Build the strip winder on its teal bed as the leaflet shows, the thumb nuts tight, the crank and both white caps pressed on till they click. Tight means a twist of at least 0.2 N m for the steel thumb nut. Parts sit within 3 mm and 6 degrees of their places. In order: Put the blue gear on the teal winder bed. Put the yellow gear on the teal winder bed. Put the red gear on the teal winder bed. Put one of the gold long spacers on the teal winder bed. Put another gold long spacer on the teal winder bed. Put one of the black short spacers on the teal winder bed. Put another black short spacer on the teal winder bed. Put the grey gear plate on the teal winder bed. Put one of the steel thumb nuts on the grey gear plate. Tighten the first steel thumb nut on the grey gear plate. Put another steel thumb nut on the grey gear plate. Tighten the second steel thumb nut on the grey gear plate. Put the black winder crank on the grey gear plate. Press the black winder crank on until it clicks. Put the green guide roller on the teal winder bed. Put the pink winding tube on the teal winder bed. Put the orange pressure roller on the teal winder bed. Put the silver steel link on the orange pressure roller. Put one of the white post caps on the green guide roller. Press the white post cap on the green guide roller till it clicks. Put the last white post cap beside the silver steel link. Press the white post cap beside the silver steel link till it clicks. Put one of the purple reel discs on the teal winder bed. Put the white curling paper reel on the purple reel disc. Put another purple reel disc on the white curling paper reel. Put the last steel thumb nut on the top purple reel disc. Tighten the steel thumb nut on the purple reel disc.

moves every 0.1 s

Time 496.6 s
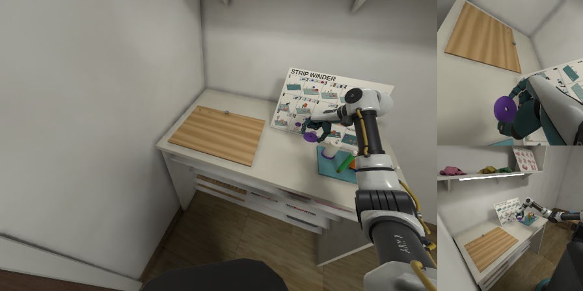C546 R598619379499600500436499577033t515514624i515579625m506544565r490542557l478541552e593594289 E492543

R553488493500504499500
R554488493500504499500
R551489494501505500500
R531492495
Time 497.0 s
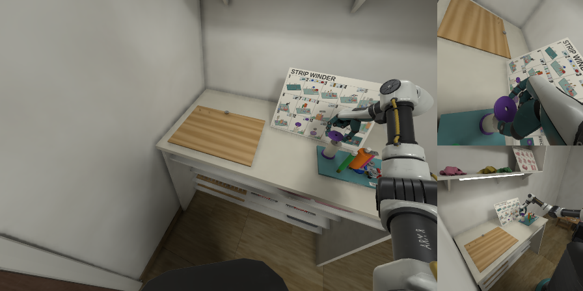C546 R621615376499600500441499581033t515514624i515579625m506544565r490542557l478541552e598583291 E492543

R510496497500501499500
hold
hold
hold
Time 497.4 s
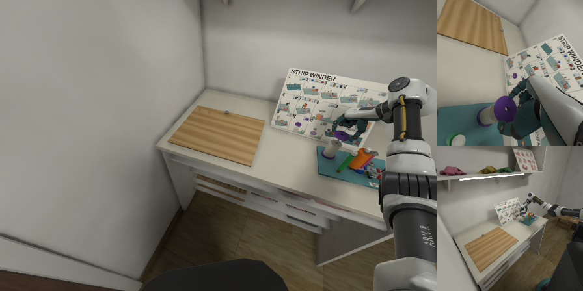C546 R624614376500600500442500581033t515514624i515579625m506544565r490542557l478541552e599582292 E492543

hold
hold
R498497497
hold
hold
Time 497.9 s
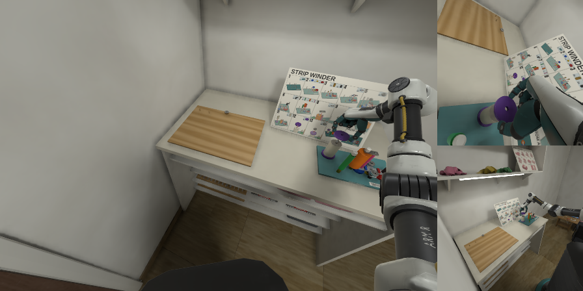C546 R624614376500600500442500581033t515514624i515579625m506544565r490542557l478541552e599582292 E492543

hold
R498502499
R499506499
R499507499
R499504498
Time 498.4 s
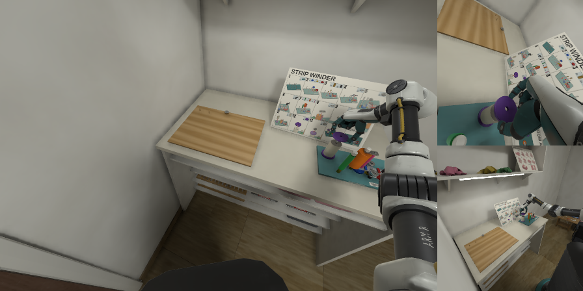C546 R624616376500600500442500581033t515514624i515579625m506544565r490542557l478541552e598582292 E492543

R498504498
R499505498
R499506498
R499506498
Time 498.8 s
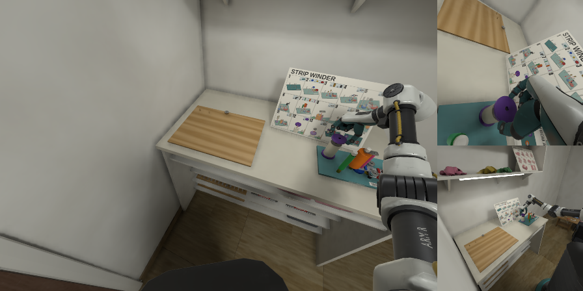C546 R624619376500600500442500581033t515514624i515579625m506544565r490542557l478541552e598583291 E492543

R498503498
hold
hold
hold
R499501498
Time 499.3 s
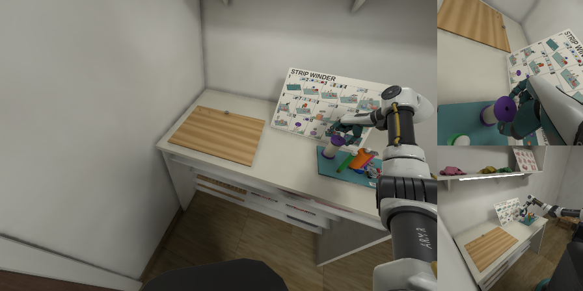C546 R624621376500600500442500581033t515514624i515579625m506544565r490542557l478541552e598584291 E492543

R499503498
R498505498
R498504498
R499502498
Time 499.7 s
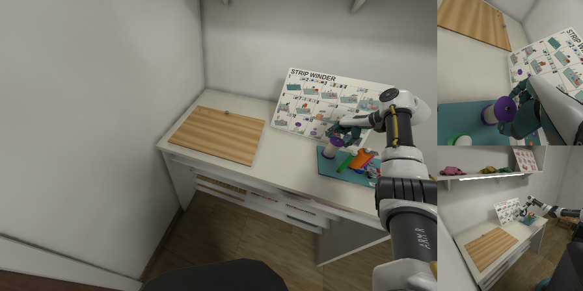C546 R624623376500600500442500581033t515514624i515579625m506544565r490542557l478541552e598585291 E492543

hold
hold
R498498498
Rt501506500i500494500
R498498498500500501500t500502500i500498500
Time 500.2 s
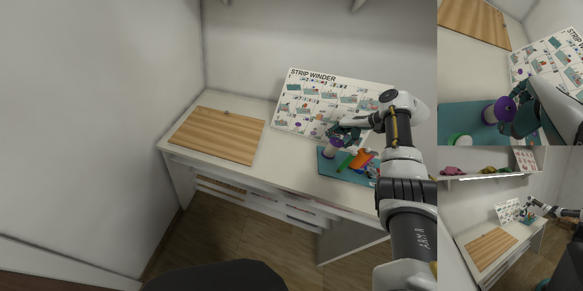C546 R624624376500600500442500581034t516513624i515579626m506544565r490542557l478541552e598585291 E492543

Rt500499500i500501500
R499498498500500500500t500497500i501503500
Rt500495500i500505500
hold
